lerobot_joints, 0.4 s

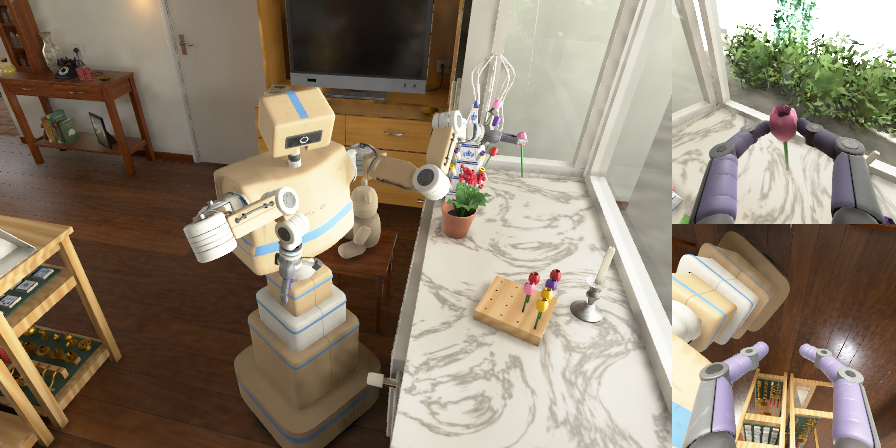R joints 123 31 -88 135 -84 38 -112, 245 -208 236, -15 -5 -99, 62 -78 -5, 36, tips 0 -27 146, 0 26 147. L joints 94 -1 44 116 81 -42 -28, 397 675 473, 56 80 -22, 83 -52 19, 25, tips 0 21 145, 0 -21 146. Torso joints 377. Base. Camera 1056 -715 1110, -63 54 -56, 66 75 -2
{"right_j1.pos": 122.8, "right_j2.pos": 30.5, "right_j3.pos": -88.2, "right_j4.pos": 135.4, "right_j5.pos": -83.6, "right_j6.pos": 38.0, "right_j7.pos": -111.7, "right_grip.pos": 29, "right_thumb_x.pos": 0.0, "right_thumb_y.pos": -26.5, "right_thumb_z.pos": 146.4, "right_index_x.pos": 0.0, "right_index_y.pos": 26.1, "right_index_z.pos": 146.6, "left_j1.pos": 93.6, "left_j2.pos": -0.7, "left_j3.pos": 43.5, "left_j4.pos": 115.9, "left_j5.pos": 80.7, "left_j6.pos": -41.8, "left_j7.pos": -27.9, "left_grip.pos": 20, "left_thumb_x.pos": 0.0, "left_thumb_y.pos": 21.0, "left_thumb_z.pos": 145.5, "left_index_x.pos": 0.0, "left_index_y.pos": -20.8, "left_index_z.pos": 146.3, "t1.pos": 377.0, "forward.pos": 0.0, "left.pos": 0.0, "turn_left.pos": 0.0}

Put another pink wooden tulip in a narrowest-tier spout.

{"right_j1.pos": 123.0, "right_j2.pos": 30.5, "right_j3.pos": -88.1, "right_j4.pos": 135.4, "right_j5.pos": -83.7, "right_j6.pos": 38.3, "right_j7.pos": -111.8, "right_grip.pos": 28, "right_thumb_x.pos": 0.0, "right_thumb_y.pos": -27.0, "right_thumb_z.pos": 146.3, "right_index_x.pos": 0.0, "right_index_y.pos": 26.0, "right_index_z.pos": 146.7, "left_j1.pos": 117.5, "left_j2.pos": 1.3, "left_j3.pos": 52.5, "left_j4.pos": 113.6, "left_j5.pos": 73.7, "left_j6.pos": -33.2, "left_j7.pos": -49.3, "left_grip.pos": 8, "left_thumb_x.pos": 0.0, "left_thumb_y.pos": 11.3, "left_thumb_z.pos": 142.2, "left_index_x.pos": 0.0, "left_index_y.pos": -4.3, "left_index_z.pos": 140.5, "t1.pos": 375.4, "forward.pos": 0.0, "left.pos": 0.0, "turn_left.pos": 0.0}
